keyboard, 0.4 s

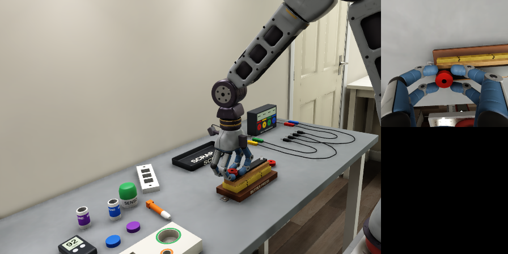R 92 421 820, 0 100 0, 76 0 65, 21, tips 19 -18 131, 18 19 131, -18 18 130, -18 -19 131. Base. Camera 483, -2 30 95, 100 7 0

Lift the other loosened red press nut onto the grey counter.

> e47 x12 thumb 0 6 0 index 0 -7 0 middle 0 -7 0 ring 0 8 0
